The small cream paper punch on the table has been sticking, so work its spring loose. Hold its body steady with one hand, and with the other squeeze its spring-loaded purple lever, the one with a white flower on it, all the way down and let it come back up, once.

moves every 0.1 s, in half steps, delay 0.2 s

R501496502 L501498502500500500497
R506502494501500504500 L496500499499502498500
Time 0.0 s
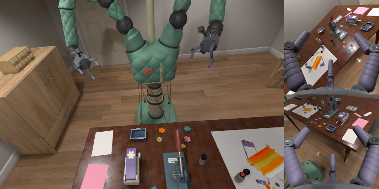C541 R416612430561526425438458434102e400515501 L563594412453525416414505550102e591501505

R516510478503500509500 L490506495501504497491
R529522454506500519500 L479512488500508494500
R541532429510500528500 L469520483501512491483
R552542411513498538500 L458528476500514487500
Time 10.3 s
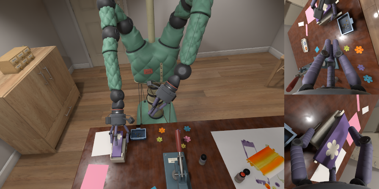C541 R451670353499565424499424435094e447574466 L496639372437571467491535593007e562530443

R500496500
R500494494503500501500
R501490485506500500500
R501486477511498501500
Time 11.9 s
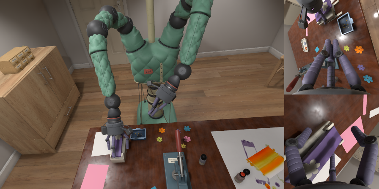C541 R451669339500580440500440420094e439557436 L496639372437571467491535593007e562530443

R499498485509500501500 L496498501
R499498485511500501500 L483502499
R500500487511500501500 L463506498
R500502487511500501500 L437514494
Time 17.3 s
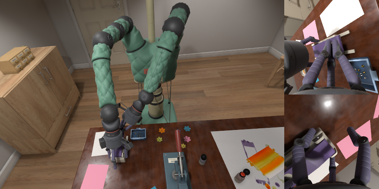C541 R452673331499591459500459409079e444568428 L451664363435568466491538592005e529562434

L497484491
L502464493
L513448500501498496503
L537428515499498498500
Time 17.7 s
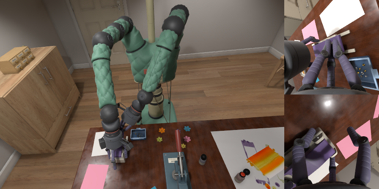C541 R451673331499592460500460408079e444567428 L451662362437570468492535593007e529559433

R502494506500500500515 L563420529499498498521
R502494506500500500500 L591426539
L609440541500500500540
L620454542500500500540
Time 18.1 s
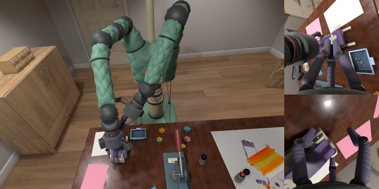C541 R451673331500592460500460408079e444567428 L459651364438571467491536593012e536546435

L625462538501500502540
L627468537500500500529
R501498504498500501500 L629470537500502500528
R500492506494500500500 L620472536
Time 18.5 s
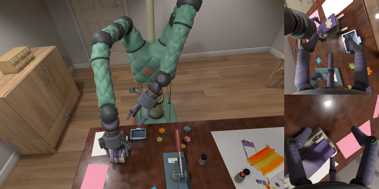C541 R451672331500592460500460408094e444567428 L479644370438571466491536593076e551536440

R500486513487500500500 L610474532502500499520
R498480518482500502500 L585478526
R499480523479500501500 L564484521
R502482525479500501500 L536490513
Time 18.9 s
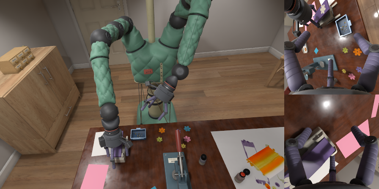C541 R451671332499589455500455411094e442563429 L498640375438571467491536593102e563530446

R504486524483500499500
R504490524487498498500
R504492524487498498500
R502494525489500499500e489486506
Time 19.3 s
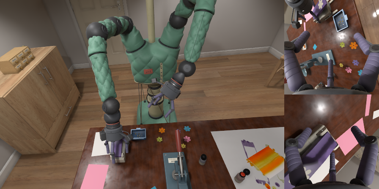C541 R451669336499584446500446416094e439557431 L502639376438571467491535593102e567528447

R503494527487500500500
R503494527487500500500
R503494528487500500500
R501492527487500500500
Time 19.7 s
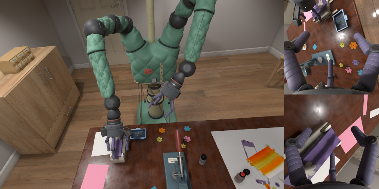C541 R451668339499580440500440420094e437554433 L502639376438571467491535593102e566528447

R501494529485500499500
R500496532485500499500
R503498533483500499500
R501500535483500499500
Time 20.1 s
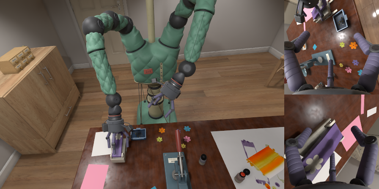C541 R451668344499575434500434425094e436552435 L502639376438571467491535593102e566528447

R502502537481500500500
R503506539483500499500
R503506535485498499500
R501506523489498499500
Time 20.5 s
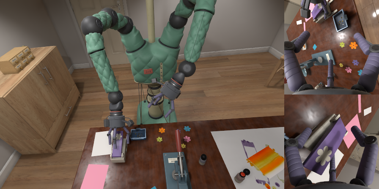C541 R451669350499568427500427432094e434552437 L502639376438571467491535593102e566528447

R499504509494500500468
hold
R501498502
hold
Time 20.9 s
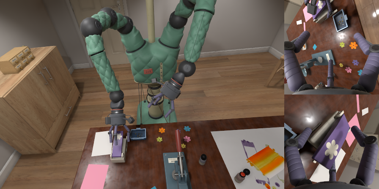C541 R452670352500565424500424435094e433554437 L502639376438571467491535593102e566528447

hold
hold
hold
hold
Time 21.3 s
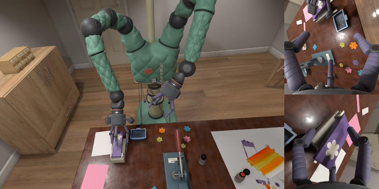C541 R451670352500565424500424435079e433554437 L502639376438571467491535593102e566528447

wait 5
R500496500
hold
hold
hold
hold
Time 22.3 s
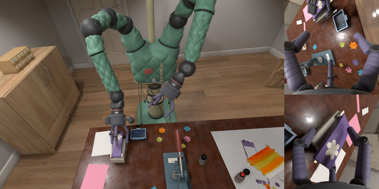C541 R451670352500565424500424435079e433554437 L502639376438571467491535593102e566528447

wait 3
R501480502
R502462499
R512440485
R525430468
R546444442
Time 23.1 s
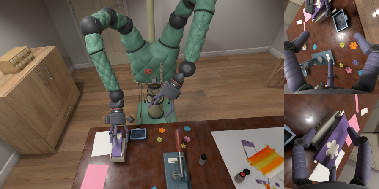C541 R452666351500565424500424435079e433550438 L502639376438571467491535593102e566528447

R564464419
R572486406 L503498501
R571500404498498501500
R560520423
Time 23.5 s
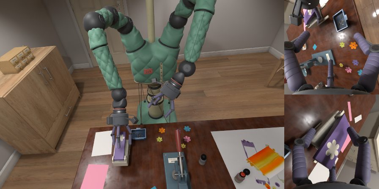C541 R461660340500565424500424435079e441550435 L502639376438571467491535593102e566528447

R547538444
R528544470
R512538485
R503528497
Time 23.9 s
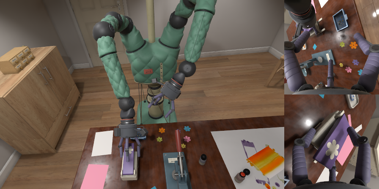C541 R469665328500565424501424435079e449560430 L502639376438571467491535593102e567528447

R498522501
R499514504
R499506503500500500523
hold
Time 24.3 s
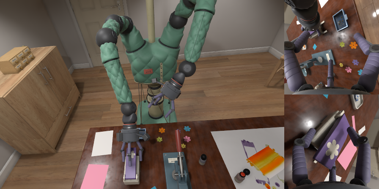C541 R470670327500565424501424435079e450565429 L502639376438571467491535593102e567528447

hold
hold
R501498504
hold
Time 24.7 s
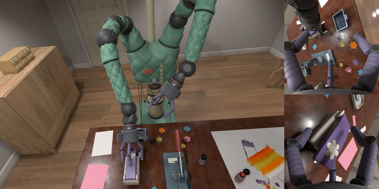C541 R469670327500565424501424435102e450565429 L502639376438571467491535593102e567528447

R501494504
R499482511
R500464519
R496442533
R491424547
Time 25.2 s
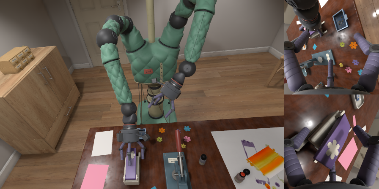C541 R470669328500565424501424435102e449563430 L502639376438571467491535593102e567528447

R477414563
R466414573
R459422577
R457432574500500500500
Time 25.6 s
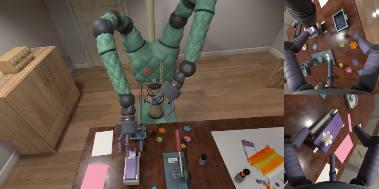C541 R468657336500565424501424435102e445548435 L502639376438571467491535593102e567528447

R464448561
R473462545
R484478527
R492488515
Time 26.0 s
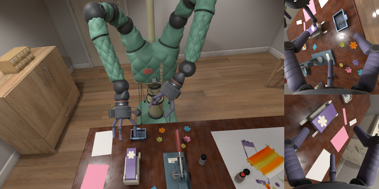C541 R461647347500564424501424436102e439536442 L502639376438571467491535593102e567528447

hold
hold
hold
hold
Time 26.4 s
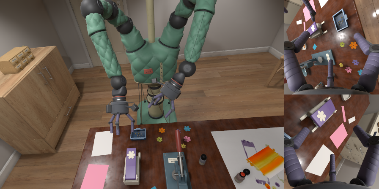C541 R460645349500565424501424435102e438535443 L502639376438571467491535593102e567528447

hold
hold
hold
hold
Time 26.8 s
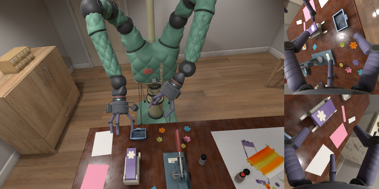C541 R460645349500565424501424435102e438535443 L502639376438571467491535593102e567528447

hold
hold
hold
hold
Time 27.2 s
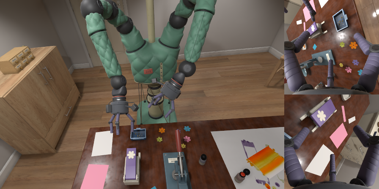C541 R460645349500565424501424435102e438535443 L502639376438571467491535593102e567528447

done
